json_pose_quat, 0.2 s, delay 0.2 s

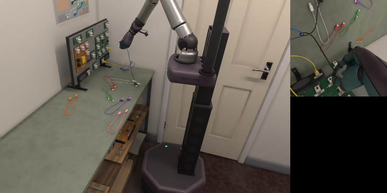R 527 -294 1107, 71 -38 -59, -4 82 -58, 7, tips 14 30 124, 16 58 126, 7 45 63, -10 43 56, -22 41 51. Base. Camera 144 1252 1667, 9 -84 -53, -99 -15 7
{"arm": {"position": [0.527, -0.294, 1.107], "rotation": [0.363, -0.134, 0.881, -0.273], "gripper": 0.007, "thumb": [0.014, 0.030, 0.124], "index": [0.016, 0.058, 0.126], "middle": [0.007, 0.045, 0.063], "ring": [-0.010, 0.043, 0.056], "little": [-0.022, 0.041, 0.051]}, "base": [0.000, 0.000, 0.000]}

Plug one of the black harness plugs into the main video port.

{"arm": {"position": [0.555, -0.294, 1.172], "rotation": [0.331, -0.207, 0.819, -0.420], "gripper": 0.000, "thumb": [0.015, 0.041, 0.121], "index": [0.018, 0.045, 0.122], "ring": [-0.010, 0.042, 0.057], "little": [-0.021, 0.042, 0.051]}}
